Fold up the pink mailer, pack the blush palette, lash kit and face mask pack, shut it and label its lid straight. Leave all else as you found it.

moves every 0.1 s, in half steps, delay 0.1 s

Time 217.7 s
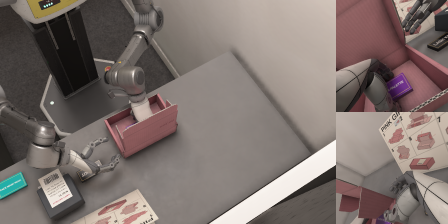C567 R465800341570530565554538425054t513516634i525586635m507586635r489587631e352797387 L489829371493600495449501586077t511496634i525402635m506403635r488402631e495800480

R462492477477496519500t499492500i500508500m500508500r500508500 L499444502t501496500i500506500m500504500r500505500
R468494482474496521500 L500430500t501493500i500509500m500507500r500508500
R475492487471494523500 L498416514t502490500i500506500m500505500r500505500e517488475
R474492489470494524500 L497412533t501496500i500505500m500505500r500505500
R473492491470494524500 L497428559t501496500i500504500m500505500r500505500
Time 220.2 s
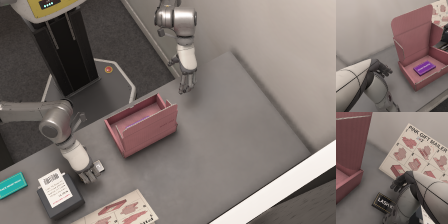C567 R446817331508600504552500415073t511506634i525595635m507596635r489596632e346788375 L522799412473596493455494589104t509510633i525388635m506388636r488387632e515791516

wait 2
L497498501
R497508501t500502500i500498500m499498500r500498500
R495528502
R493542501500498500500
R493548501
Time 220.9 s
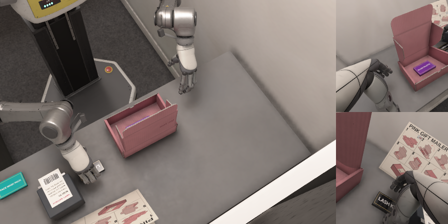C567 R446820331508600504552500415070t512508634i525594635m506594635r489595631e345789376 L522800412473596493455494589104t509510633i525388635m506388636r488387632e515791516

R497540501t501504500i500495500m500497500r500497500
R499526502t501507500i500492500m500493500r500494500
R499514502t502510500i500490500m500490500r500491500
R497506501t502511500i500489500m500489500r500489500
Rt502510500i500489500m500489500r500489500
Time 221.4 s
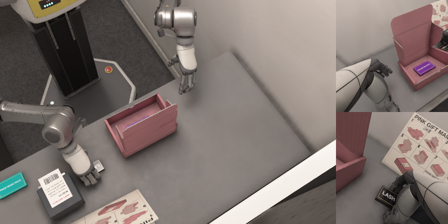C567 R445830331508600505553500415056t513514634i525586635m506587635r489589632e344791380 L522800412473596493455494589104t509510633i525388635m506388636r488387632e515791516

Rt500501500i500499500m500499500r500494500
Rt500504500i500499500m500500499r500496500
Rt500508499i500498500r500499500
Rt500507499m500499500r500498499
Rt500508499i500495499m500497500
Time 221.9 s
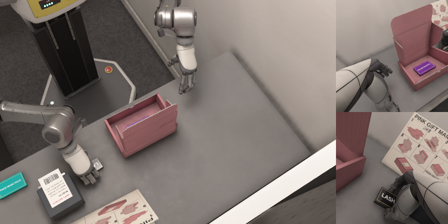C567 R445830331508600504553500415043t514521634i525579635m506581635r489580632e344791380 L522800412473596493455494589104t509510633i525388635m506388636r488387632e515791516

Rt500508499
Rt500508499m500497500r500498500
R499494502t500508499
R499488502t500508499
R497474501t500508499
R497460501
R499462502
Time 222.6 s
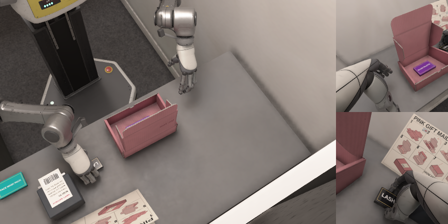C567 R445827331508600504553500415042t514521634i525579635m506580635r489580632e344790379 L522800412473596493455494589104t509510633i525388635m506388636r488387632e515791516

R499480502t500509499
hold
hold
R499454502
R498410506e507478462
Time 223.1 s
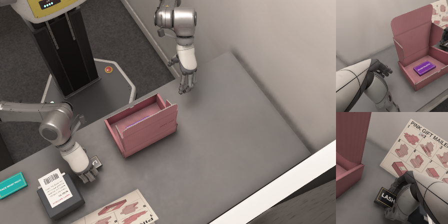C567 R445822331508600504553500415042t514521634i525579635m506580635r489580632e344789377 L522800412473596493455494589104t509510633i525388635m506388636r488387632e515791516

R494396510
R489406521
R483440551502502501500
R480474583
R486496600
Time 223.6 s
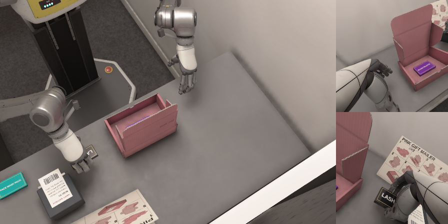C567 R443801337508600505552500415042t514521634i525579635m506580635r489580632e345786371 L522800412473596493455494589104t509510633i525388635m506388636r488387632e515791516

R497504605499502502500t500508499
R514508601t500508499
R532508596502502501500t500508499e549530533
R551506586t500508499i499496500e570526525
R569502574t500509499e588524522
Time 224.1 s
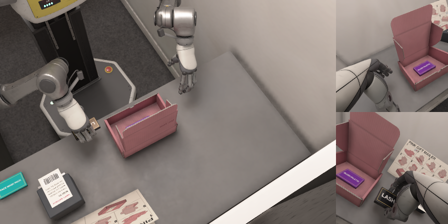C567 R444801363508600504551499414042t514521634i525579635m506580635r489580632e350794383 L522800412473596493455494589104t509510633i525388635m506388636r488387632e515791516

R580500562t500508498e601518518
R587498552502500501500t500508498e602510515
R591500542t500508499e599502511
R593502532t500508499e594496509
R593504511t500508499e585490503
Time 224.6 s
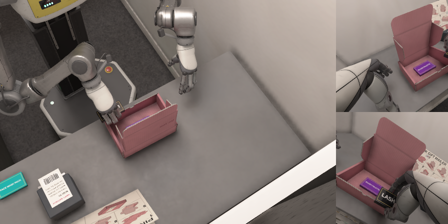C567 R467802379507600505550501413042t514521634i525579636m506580635r489580632e376798387 L523800412473596493455494589104t509510633i525388635m506388636r488387632e515791516

R591510490t500508499e571484495
R573532472t500508499e542486492
R552560463t500508499e512492492
R529582471t500508499e490502498
R512588481t500508499m500497499e479508504
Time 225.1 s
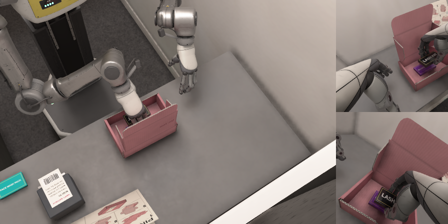C567 R489810376506600505550501414042t514521634i525579636m506580635r489580632e392795387 L523800412473596493455494589104t509510633i525388635m506388636r488387632e515791516

R501564492t500508499e480508507
R497536497499502497500t500508499e487506505
R494518498t500508499
R496510498t500506499i500497499m500498499
Rt500502500i500499500m500499500r500499500
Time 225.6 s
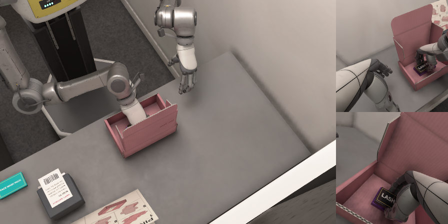C567 R491825374507600505550500413042t514521634i525579636m506579635r489580632e389797388 L522800412473596493455494589104t509510633i525388635m506388636r488387632e515791516

R496500500t500499500i500501500m500501500r500501500
hold
Rt500499500i500501500m500502500r500502500
Ri500501500
Rt500497500i500503500m500504500r500503500
Rt499494500i500508500m500509501r500507500
Rt499491500i500510500m500514501r500510500
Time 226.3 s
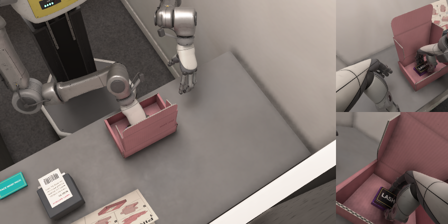C567 R491825374507600504550500413048t513518634i525582636m506582634r489583632e389797388 L522800412473596493455494589104t509510633i525388635m506388636r488387632e515791516

Ri500509500m500514501r500509500
Rm500505500
Rm500499500
Rt500499500i500501500
hold
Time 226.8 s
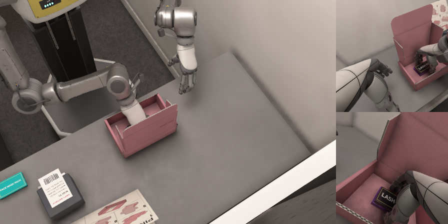C567 R491825374507600504550500413067t512510634i525592636m506594636r489593632e389797388 L522800412473596493455494589104t509510633i525388635m506388636r488387632e515791516

hold
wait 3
R497482503
R496462505t500501500i500499500m500498500r500499500
R497442501t501504500i500496500m500495500r500495500
R496430498m500495500
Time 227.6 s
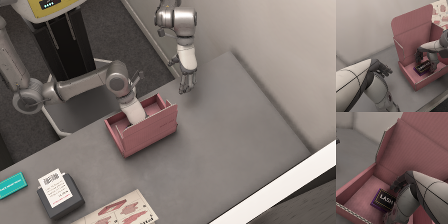C567 R491820374507600505550500413066t512509634i525592636m506592636r489593632e390796388 L522800412473596493455494589104t509510633i525388635m506388636r488387632e515791516

R482424512t501504500i500496500m500495500r500495500e514490486
R464428528t501504500i500496500r500497500
R440444535t500504500i500498500
R421464532t500500499
R411480510503498497500t500501500i500499500m500499500
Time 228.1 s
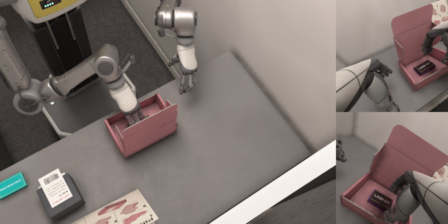C567 R482803380508600504550500413054t513516634i525586636m506586636r489587632e391796387 L523800412473596493455494589104t509510633i525388635m506388636r488387632e515791516

R405490488509496495500t500498500i500502500m500502500r500502500e408510492
R403496472511496494500t499495501i500505500m500506500r500506500e396504489
R407496463510496491500t499492500i500509500m500509500r500509500e393500492
R409496460510496491500t498490500i500510500m500510500r500510500e389494495
R411496458509496493500t498490500i500510500m500510500r500510500e390486498
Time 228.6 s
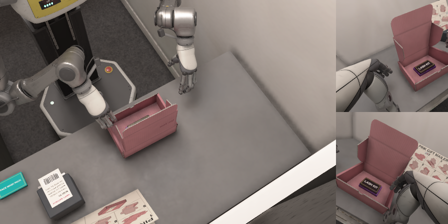C567 R457800374515598512553503415067t512509634i525593636m506593636r489594632e366798387 L522800412473596493455494589104t509510633i525388635m506388636r488387632e515791516

R413496455509496493500e390478499
R420496458510498491500e397474502
R448496474
hold
R500500500
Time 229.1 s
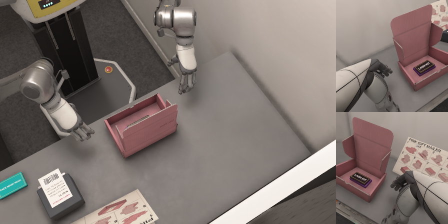C567 R439799365520596520555506417084t510501634i525601636m506601636r489602632e339793387 L522799412473596493455494589104t509510633i525388635m506388636r488387632e515791516

hold
R499498502500500500500
hold
R494500498
R488502482497500501500e497500503
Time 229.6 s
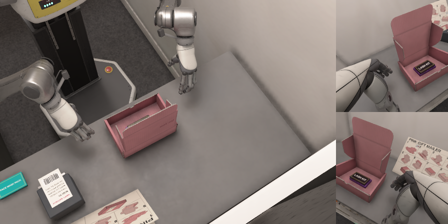C567 R439799365520596520555506417084t510501634i525601636m506601636r489602632e339793387 L522800412473596493455494589104t509510633i525388635m506388636r488387632e515791516

R473506456493500506500e492502510
R451510430490500509500e482500516
R426514406487502510500e472500525
R398516390486502514500e466498529
R373516384484502517500e462498534
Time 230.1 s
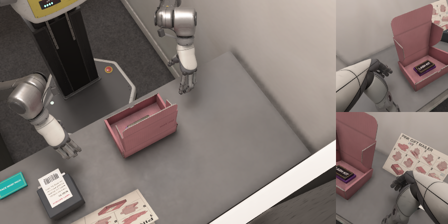C567 R426802347513598513554503416084t510501634i525601636m506601636r489602632e334793391 L522800412473596493455494589104t509510633i525388635m506388636r488387632e515791516

R354514387483504519500e459496535
R346512401483504519500e461494536
R351508420484504517500e465494533
R372502442488504514500e473496528
R407500463491502511500e483496519
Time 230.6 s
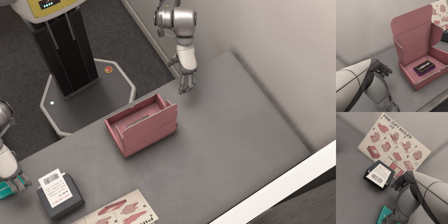C567 R387806319499600500552500415084t510501634i525601636m506601636r489602632e323792400 L522800412473596493455494589104t509510633i525388635m506388636r488387632e515791516

R449498483494502508500e492498510
R483498495
R497498501
hold
hold
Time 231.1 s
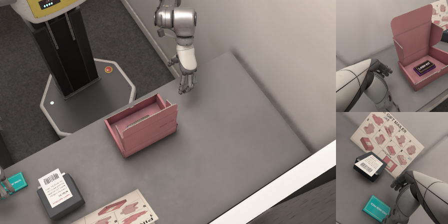C567 R377806315494600497551500414084t510501634i525601636m506601636r489602632e321791403 L522800412473596493455494589104t509510633i525388635m506388636r488387632e515791516

hold
hold
R501498503
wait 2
R499512502
R499528502
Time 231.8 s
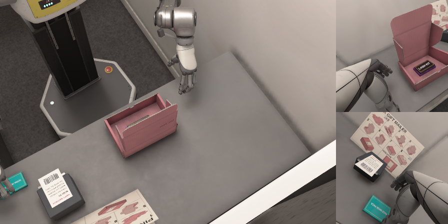C567 R378806316494600497551500414084t510501634i525601636m506601636r489602632e321791403 L522800412473596493455494589104t509510633i525388635m506388636r488387632e515791516

R501534503
R500532504
R498532504
R499530502
R499518502500498500500
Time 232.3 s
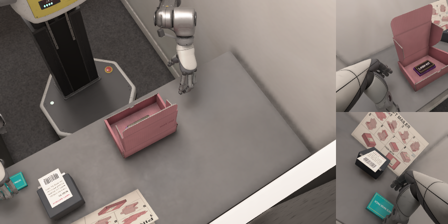C567 R378814316494600497551500414084t510501634i525601636m506601636r489602632e322793407 L522800412473596493455494589104t509510633i525388635m506388636r488387632e515791516

R499504502
hold
hold
R498518504498502499500t500499500m500499500r500499500
R497538503i500501500m500500499r500498500
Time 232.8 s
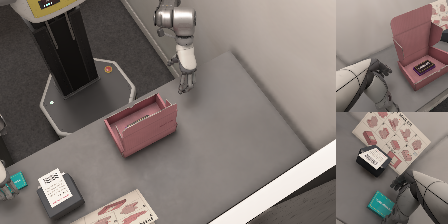C567 R378817316494600496552500414084t510501634i525601636m506601636r489602632e322793408 L522800412473596493455494589104t509510633i525388635m506388636r488387632e515791516

R497546503500502500500t500503500i500499500m500499500
R497544503500502500500t500499500i500500499r500500499
R497534503t500502499i500496499m500496500r500497500
R497522503t501504500i500494500m500492500r500494500
Rt501508500i500491501m500490500r500491500
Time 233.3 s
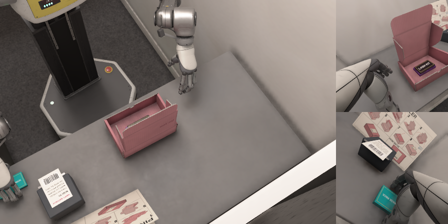C567 R377829316494600496550500414081t511501634i525599635m506598635r489599631e324795413 L522800412473596493455494589104t509510633i525388635m506388636r488387632e515791516

R501502503t502510500i500490500m500489500r500489500
Rt502510500i500489500m500489500r500489500
Rt502510500i500490500m500495500r500495500
Rt501508500i500496500m500495500r500495500
Rt500501500i500500499m500499500r500495500
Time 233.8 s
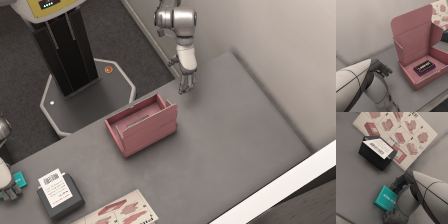C567 R377830316494600496550500414055t512513634i525584636m506585636r489586631e324795414 L522800412473596493455494589104t509510633i525388635m506388636r488387632e515791516

Rt500505499i500498499m500497499
Rt500508499i500496500r500499500
Rt500509499r500499500
R499496502t500510499i500495500m500496499
R499490502t500510499
R497482501t500509499
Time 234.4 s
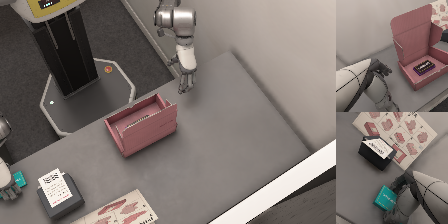C567 R377829316494600496550500414054t513514634i525584635m506584635r489584632e324795414 L522800412473596493455494589104t509510633i525388635m506388636r488387632e515791516

R499466502t500509500
R499456502t500509500
R499468502t500509500
Rt500510499r500498499
Rt500510499
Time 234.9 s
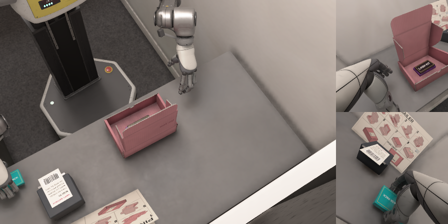C567 R377822316494600496550500414053t512514634i525583635m506584635r489584632e323794411 L522800412473596493455494589104t509510633i525388635m506388636r488387632e515791516

Rt500510499
R501492503t500509499r500499500
R510456508t500509499
R521420517t500509499
R538418533t500509499
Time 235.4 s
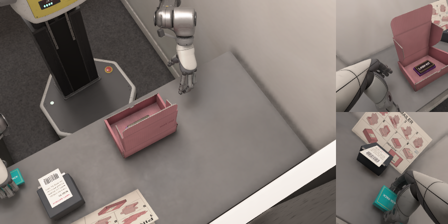C567 R378818317494600496550500414053t513514634i525583635m506584635r488584631e322794410 L522800412473596493455494589104t509510633i525388635m506388636r488387632e515791516

R556432547t500509499m500497500e533512479
R569450559t500509499
R578464563t500509500
R581478566t500509499
R581486566t500509499
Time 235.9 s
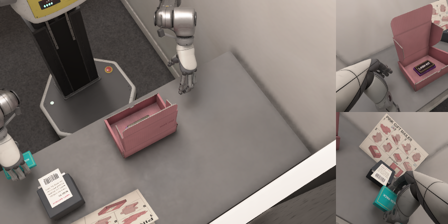C567 R393802329494600496550499413053t513514634i525583635m506584636r488584631e330797406 L522800412473596493455494589104t509510633i525388635m506388636r488387632e515791516

R581494566t500509499
R581498566t500509499
R581500566t500509499
R581502566t500509499
R581502564t500509499
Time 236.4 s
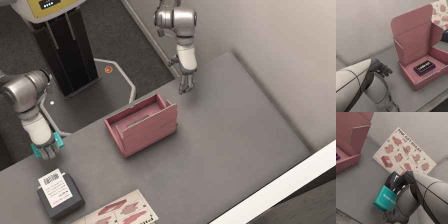C567 R415801347494600496550499413053t513514634i525583635m506584636r488584631e347803408 L522800412473596493455494589104t509510633i525388635m506388636r488387632e515791516

R580502562t500509499i499495499
R582500563t500509499
R583500561t500509499
R584500559t500510500e571502512
R585500557t500510500e569498511
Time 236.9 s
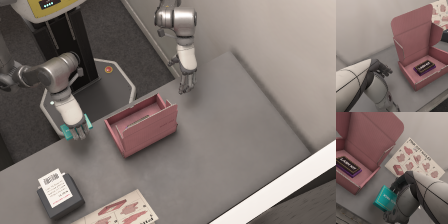C567 R439801364494600496550500413053t513514634i525583635m506584636r488584631e367806413 L522800412473596493455494589104t509510633i525388635m506388636r488387632e515791516

R584500553t500510500e572496515
R587500552t500509499e576494516
R591500547t500509499e570490493
R594500539t500509499e567484469
R594502524t500510499e564476446
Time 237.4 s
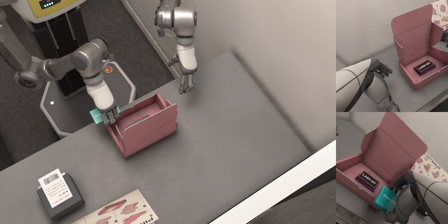C567 R463802378494600496550500413053t512514634i525583635m506584636r488584631e386805415 L522800412473596493455494589104t509510633i525388635m506388636r488387632e515791516

R594506509t500510499e562468430
R586518482t500509499e551470441
R571536460t500509499e534480465
R546562463t500509499e507494483
R523580475t500509499e487504495
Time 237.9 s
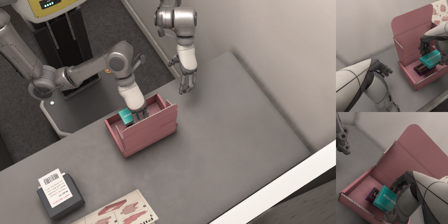C567 R488807378493600496550500413053t513514634i525583635m506584636r488584631e401798402 L523800412473596493455494589104t509510633i525388635m506388636r488387632e515791516

R505562487t500509499e483506499
R498534495t500509499
R496518498t500509499
R496512498t500507500i500497500r500499500
Rt500502500i500499500m500499500r500499500
